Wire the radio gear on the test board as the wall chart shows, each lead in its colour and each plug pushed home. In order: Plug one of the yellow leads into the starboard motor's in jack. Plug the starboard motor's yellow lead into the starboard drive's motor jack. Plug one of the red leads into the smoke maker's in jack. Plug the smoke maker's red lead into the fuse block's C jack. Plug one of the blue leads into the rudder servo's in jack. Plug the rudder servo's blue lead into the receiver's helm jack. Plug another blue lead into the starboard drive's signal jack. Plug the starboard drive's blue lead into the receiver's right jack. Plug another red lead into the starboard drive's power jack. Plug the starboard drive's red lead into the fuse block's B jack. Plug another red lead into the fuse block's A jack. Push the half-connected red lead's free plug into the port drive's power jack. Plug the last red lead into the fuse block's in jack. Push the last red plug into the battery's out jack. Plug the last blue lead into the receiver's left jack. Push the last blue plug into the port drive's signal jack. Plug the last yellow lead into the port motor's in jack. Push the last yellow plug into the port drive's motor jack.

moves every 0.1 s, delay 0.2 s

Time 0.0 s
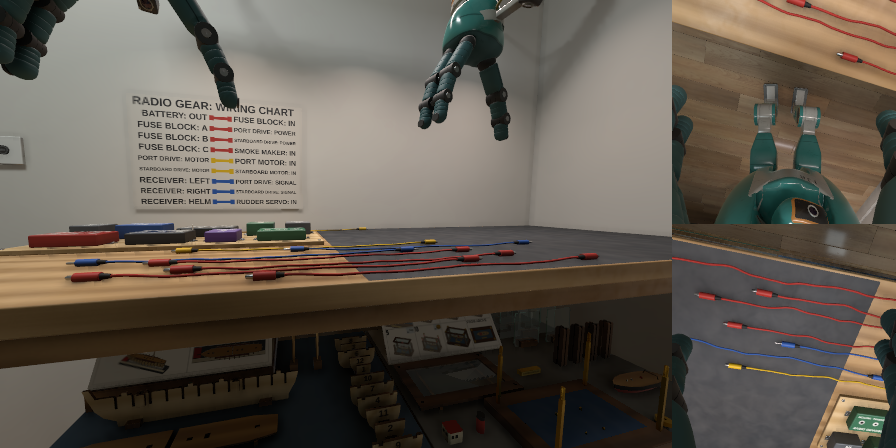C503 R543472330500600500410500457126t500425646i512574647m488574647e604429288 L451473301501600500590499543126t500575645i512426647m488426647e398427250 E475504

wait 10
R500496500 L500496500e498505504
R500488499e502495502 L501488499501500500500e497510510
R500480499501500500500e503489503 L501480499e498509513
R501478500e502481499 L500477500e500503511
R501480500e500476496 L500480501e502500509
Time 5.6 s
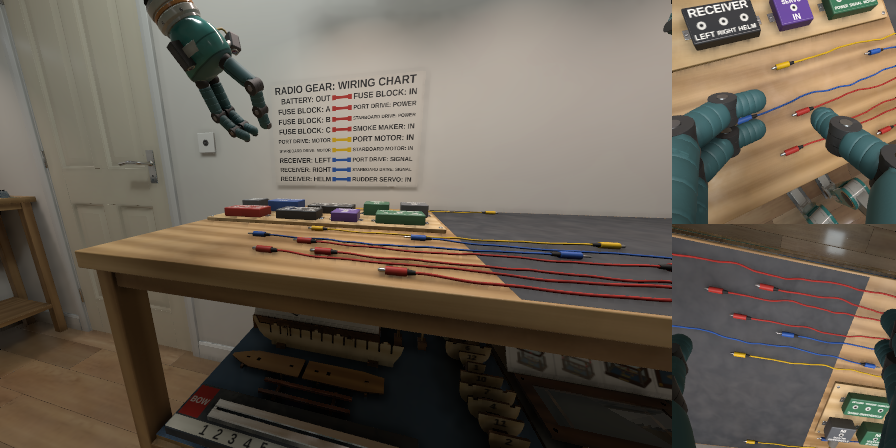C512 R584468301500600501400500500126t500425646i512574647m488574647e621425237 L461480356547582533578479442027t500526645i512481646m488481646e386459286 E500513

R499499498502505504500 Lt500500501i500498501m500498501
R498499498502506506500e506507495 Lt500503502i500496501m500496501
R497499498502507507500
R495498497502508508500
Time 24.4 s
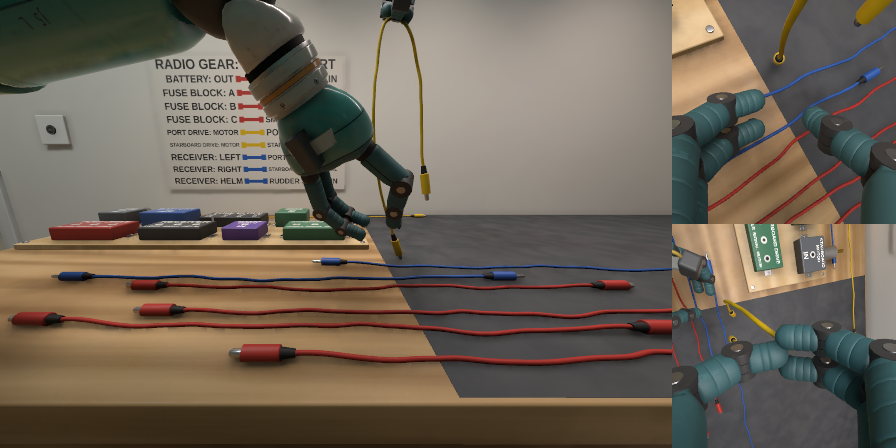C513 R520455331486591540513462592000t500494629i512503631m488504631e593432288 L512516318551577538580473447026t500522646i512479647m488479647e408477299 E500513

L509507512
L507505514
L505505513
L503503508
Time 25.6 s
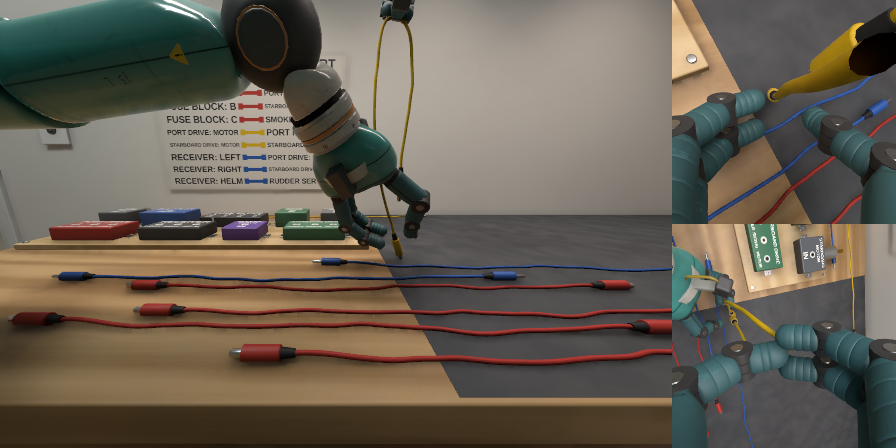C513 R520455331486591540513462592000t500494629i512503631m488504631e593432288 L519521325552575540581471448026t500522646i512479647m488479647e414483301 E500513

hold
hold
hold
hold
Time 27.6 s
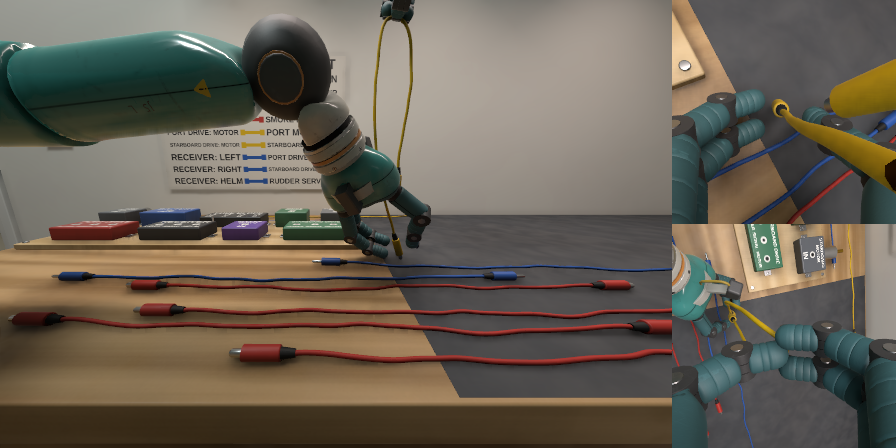C513 R520455331486591540513462592000t500494629i512503631m488504631e593432288 L521525328552575540581470449025t500522646i512479647m488479647e416486301 E500513

Lt500495500i500505500m500505500
Lt500495500i500505500m500505500
Lt500495500i500505500m500505500
Lt500495500i500505500m500505500
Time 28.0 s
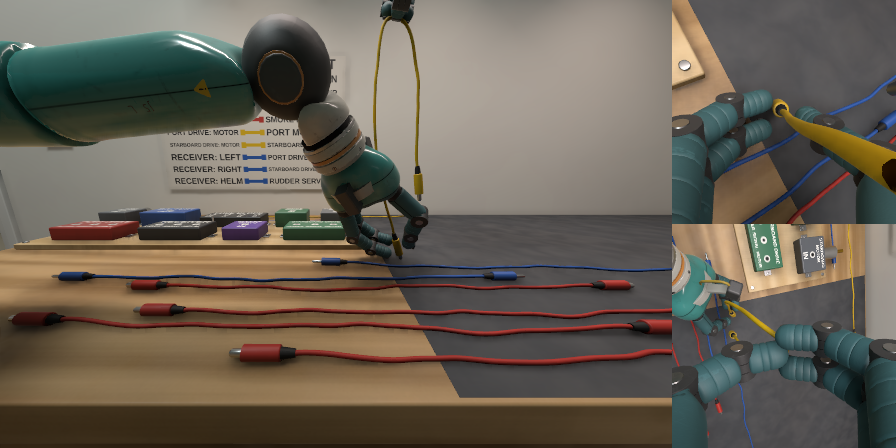C513 R520455331486591540513462592000t500494629i512503631m488504631e593432288 L521525328552575540581470449013t500515646i512485647m488485647e416486301 E500513

Lt500495500i500505500m500505500
Lt500499500i500501500m500505500
Lm500505500
Lt500497499i500503499m500501500
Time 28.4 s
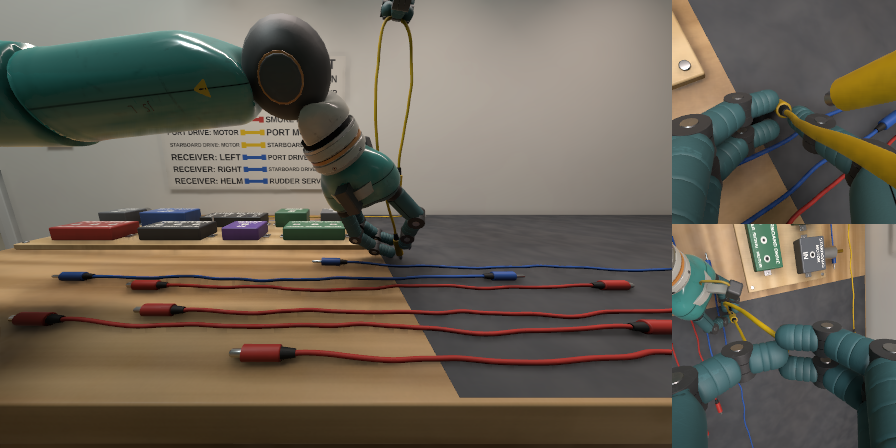C513 R520455331486591540513462592000t500494629i512503631m488504631e593432288 L521525328552575540581470449004t500511646i512488647m488490647e416486301 E500513

Lt500493497i500506498m500502498
Lt500489496i500509497m500505497
Lt500488495i500511496m500506497
Lt500490496
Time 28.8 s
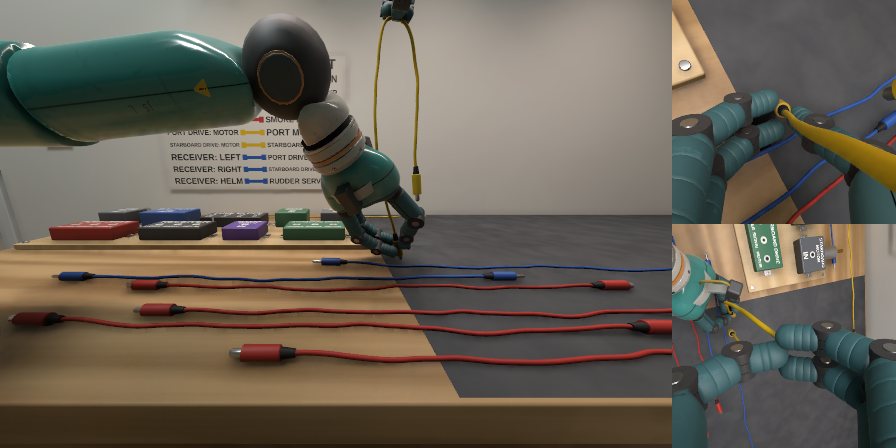C513 R520455331486591540513462592000t500494629i512503631m488504631e593432288 L521525328552575540581470449001t500509645i512488647m488494646e416486301 E500513

Li500513495
hold
hold
hold
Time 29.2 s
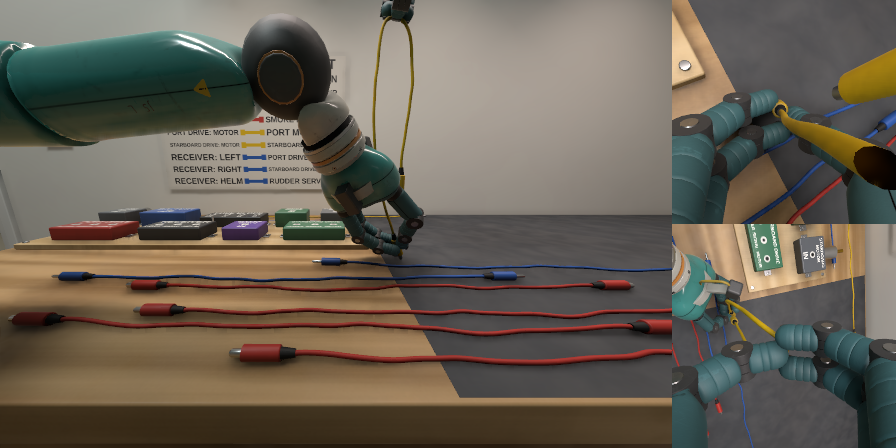C513 R520455331486591540513462592000t500494629i512503631m488504631e593432288 L521525328552575540581470449000t500507645i512488648m488497644e416486301 E500513

hold
hold
hold
hold
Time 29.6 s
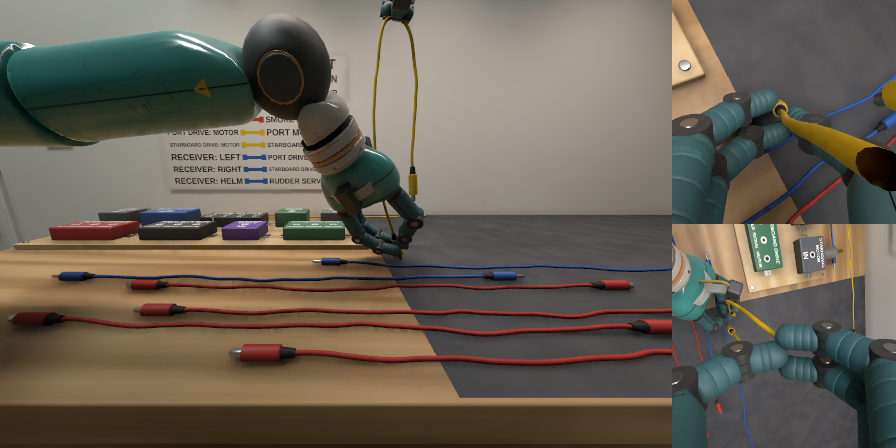C513 R520455331486591540513462592000t500494629i512503631m488504631e593432288 L521525328552575540581470449000t500508645i512488648m488497644e416486301 E500513

hold
R517497498499506502500 L499490500
R533494496498511505500 L498479502
R536492497498513506500 L498475506499500503500
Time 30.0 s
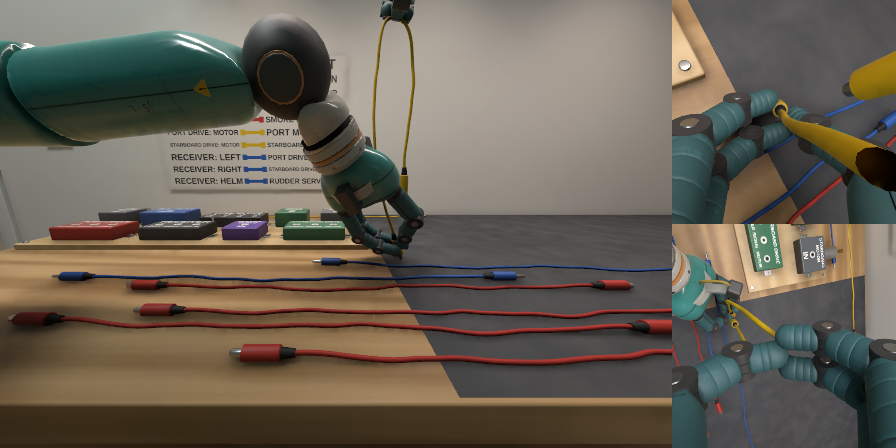C513 R520455331486591540513462592000t500494629i512503631m488504631e593432288 L521525328552575540581470449000t500508645i512488648m488497644e416486301 E500513

R531492500498513506500 L495478509498500505500e503475504
R525492502497513505500 L492480513498500505500
R521491503497513505500 L490481516498500505500
R518492503498513505500 L491482517498500505500
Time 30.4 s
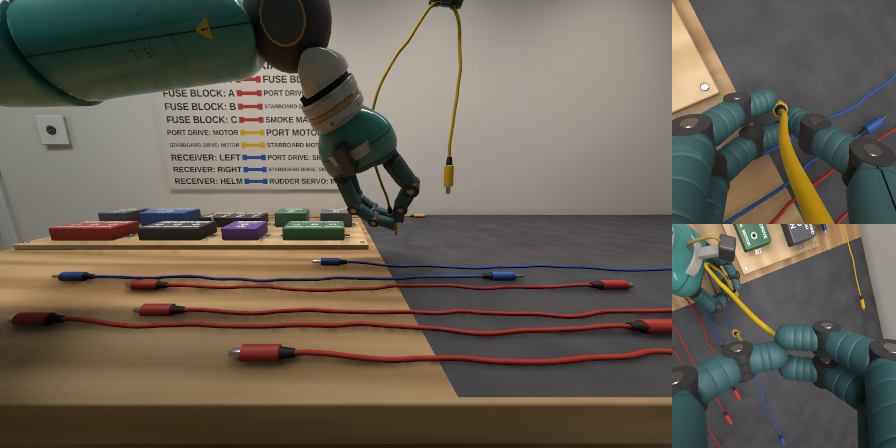C513 R535452330485591540535467588000t500494629i512503631m488504631e603433282 L519515331549578538582473450000t500508645i512488648m488497644e416478302 E500513

R514494503498513506500 L491482517498500505500
R511497503498513506500 L490484517498500506500
R507500502498513505500 L489487518498500506500
R503505502498513505500 L489492520498500505500
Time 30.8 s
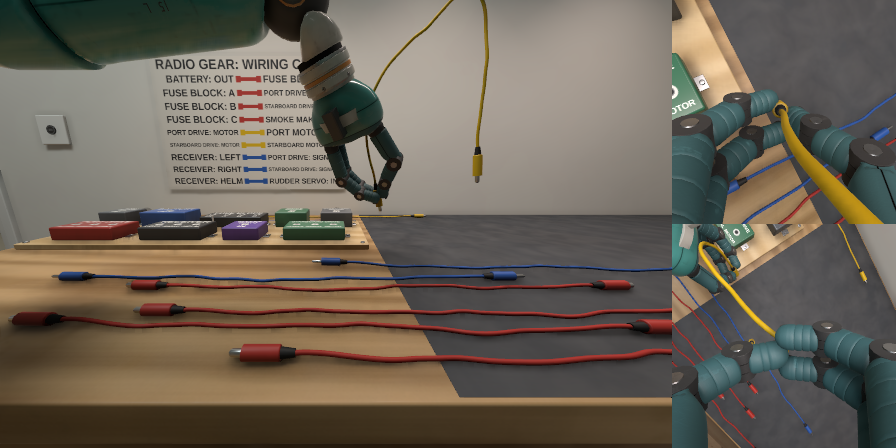C513 R542449331485591539554474580000t500494629i512503631m488504631e607433279 L515507339543583536584478450000t500508645i512488648m488497644e417470303 E500513

R500509501498514506500e504501497 L488496522498500505500t500492497i500514494
R496513501498513506500e503501498 L488499523499500505500
R493515500498513506500 L487499522499500505500
R489517499498513506500 L487500522498500505500
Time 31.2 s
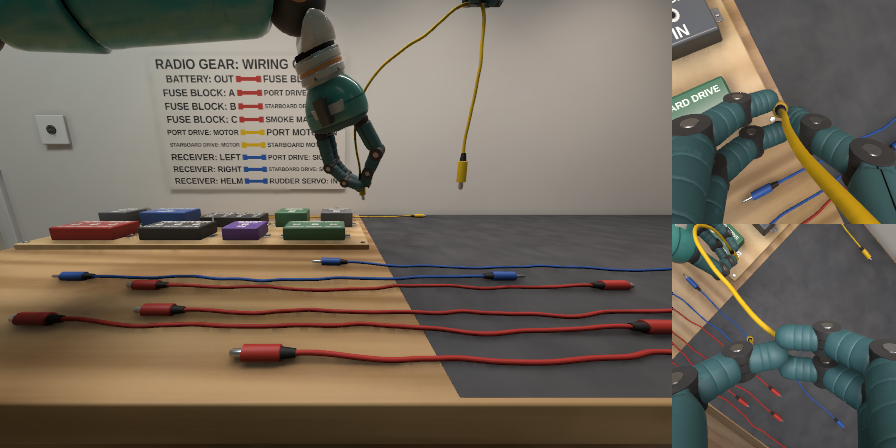C513 R543451332486591539572482567000t500494629i512503631m488504631e608434278 L509504348536587533585483451000t500508645i512488647m488498644e419466303 E500513

R486517498498513505500 L487500523498500505500
R483518497498513505500 L488500523499500505500
R481519496498513506500 L488500523499500505500
R479519497498512506500 L487501522498500506500
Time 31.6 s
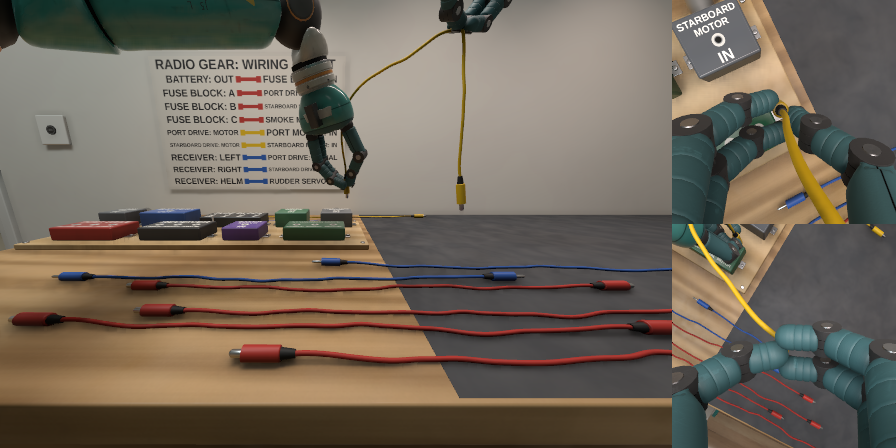C513 R538459332486591539585490552000t500494629i512503630m488504631e608435279 L503504358530591530586488451000t500508645i512488647m488498644e422464304 E500513

R479518499498512506500 L487503522498500505500
R481517505498513506500 L488506522499500503500
R485515510498512506500 L489508519
R491508508499507504500 L493506512
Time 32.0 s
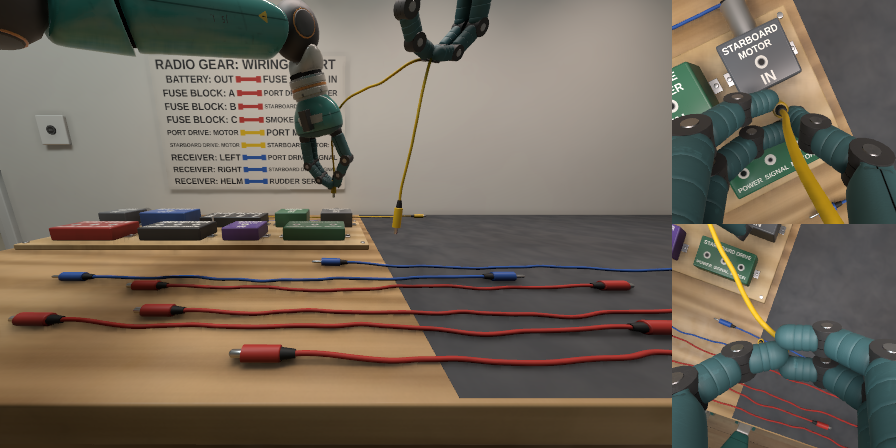C513 R529467331486591539594500535000t500494629i512503630m488504631e604437283 L498505367523593527587493451000t500508645i512488647m488498644e427463305 E500513

hold
hold
hold
R500500500
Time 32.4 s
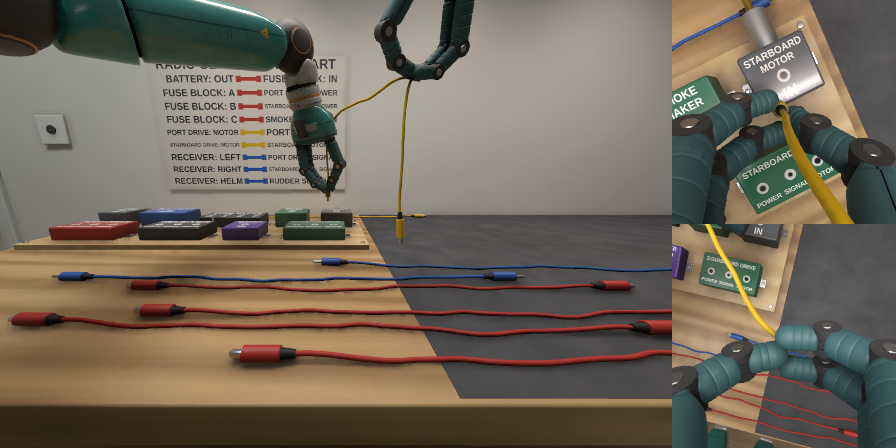C513 R526470334485591539596505526000t500494629i512503630m488504631e601438286 L495507372523593527587493451000t500508645i512488647m488498644e429464305 E500513

hold
hold
hold
hold
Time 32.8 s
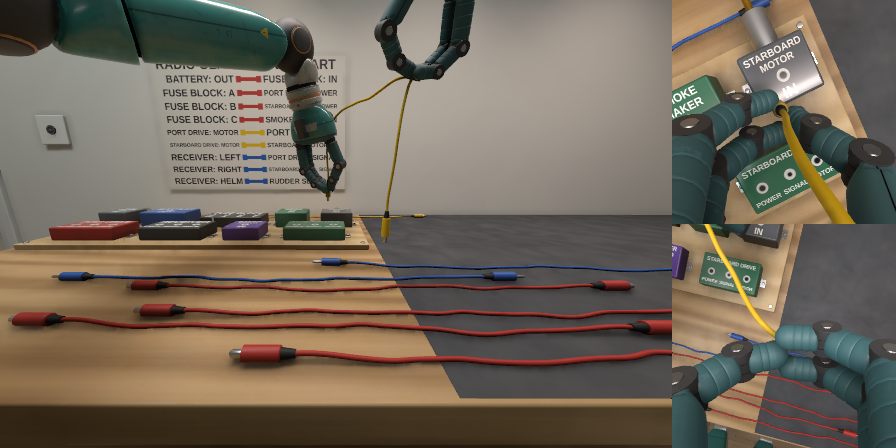C513 R526470334485591539596505526000t500494629i512503630m488504631e601438286 L495507372522593528587494451000t500508645i512488647m488498644e429464305 E500513

hold
R500500500500501500500
hold
hold
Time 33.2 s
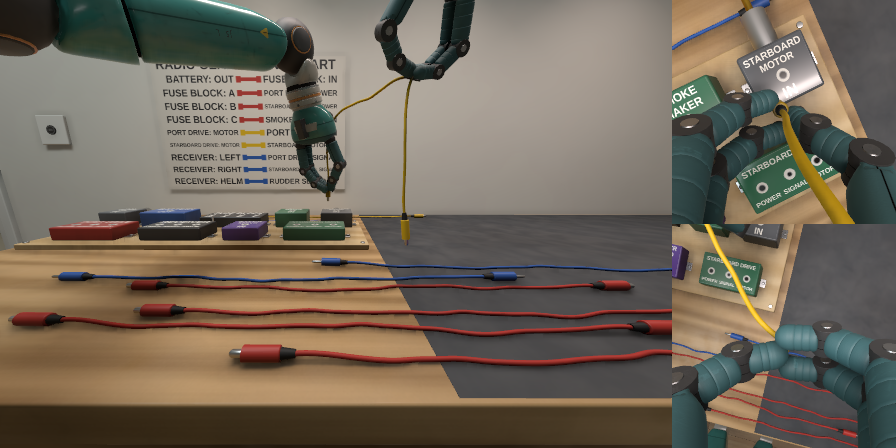C513 R526470334485591539596505526000t500494629i512503630m488504631e601438286 L495507372522593528587494451000t500508645i512488647m488498644e428464305 E500513

hold
hold
hold
hold
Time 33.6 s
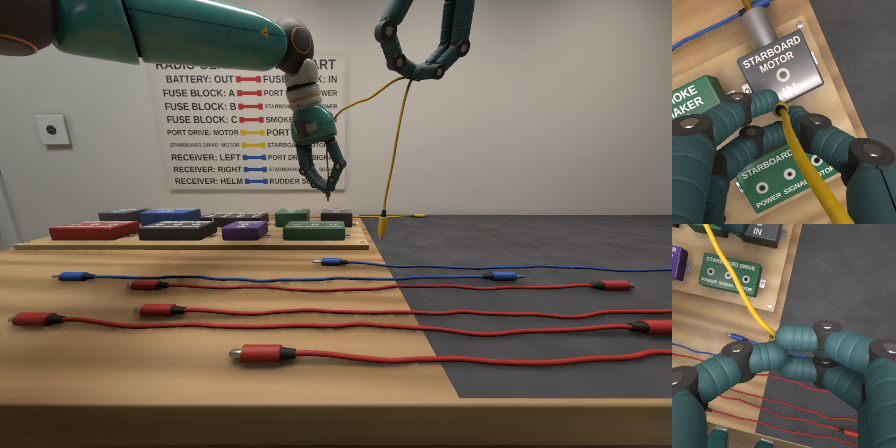C513 R526470334485591539597504526000t500494629i512503630m488504631e601438286 L495507372522593528587494451000t500508645i512488647m488498644e428464305 E500513

hold
hold
hold
hold
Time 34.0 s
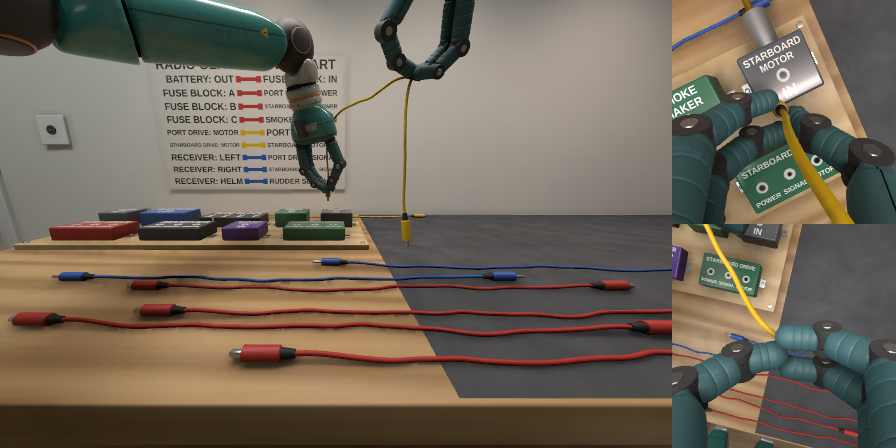C513 R526470334485591539597504526000t500494629i512503630m488504631e601438286 L495507372522593528587494451000t500508645i512488647m488498644e428464305 E500513

hold
hold
hold
hold
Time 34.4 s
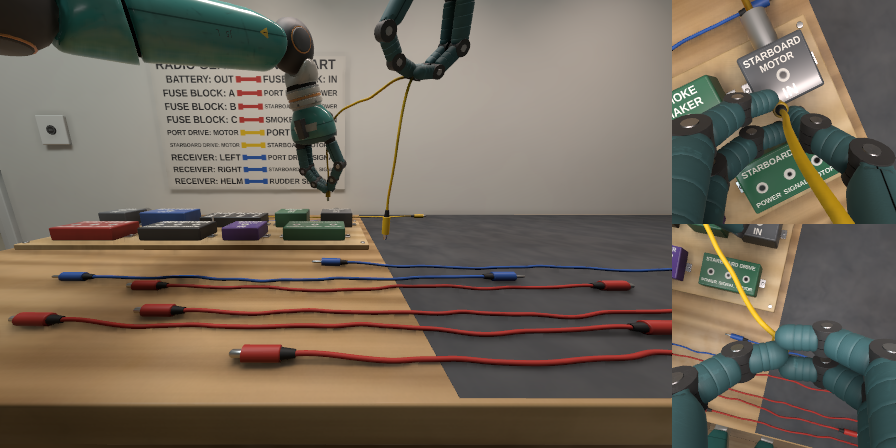C513 R526470334485591539597505526000t500494629i512503630m488504631e601438286 L495507372522593528587494451000t500508645i512488647m488498644e428464305 E500513

hold
hold
hold
hold
